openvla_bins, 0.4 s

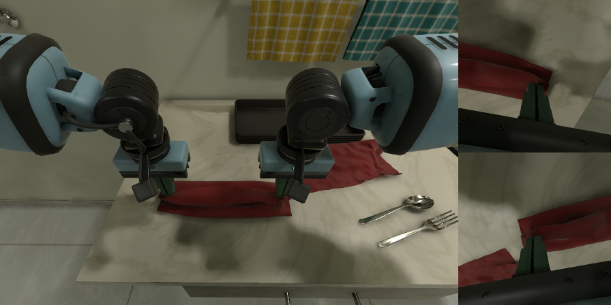R 109 77 407, 1 66 75, -100 0 1, 2. L -128 76 410, 0 66 75, -100 0 0, 2. Base. Head 0 45. Camera 1204, 0 -71 -71

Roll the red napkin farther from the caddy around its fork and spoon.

128 155 115 145 128 128 0 127 156 115 145 128 128 0 128 128 128 128 128
